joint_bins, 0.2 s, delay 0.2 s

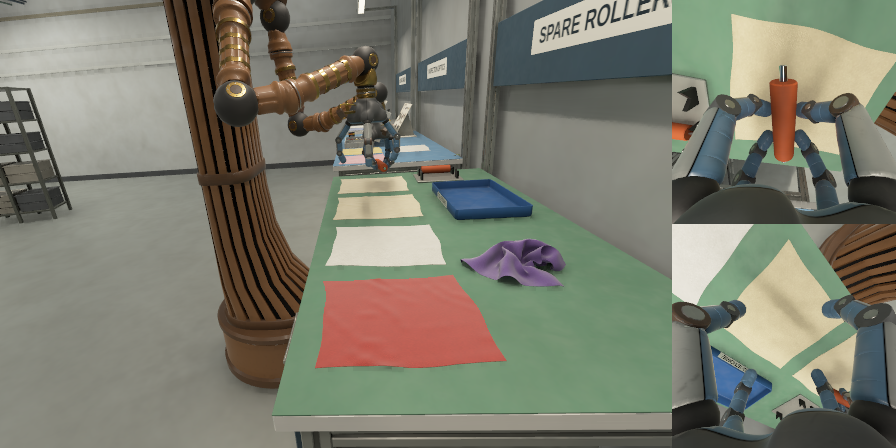R joints -91 -43 72 129 43 -107 -50, 451 -300 997, 0 0 -100, 0 100 0, 142, tips 0 -81 179, 81 0 179, 0 81 179, -81 0 179. L joints -13 3 -14 108 1 -111 83, 503 29 906, 1 0 -100, -56 -83 -1, 47, tips 0 33 177, 34 0 177, 1 -33 177, -32 1 176. Torso joints 544. Base. Camera 436 -1435 1186, -9 93 -34, 100 7 -7

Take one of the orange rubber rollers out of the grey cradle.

128 128 128 128 128 128 128 185 128 128 128 128 128 128 128 128 128 128 128 128 126 115 126 135 124 134 122 42 128 128 128 128 128 128 128 128 128 128 128 128 128 128 128 128
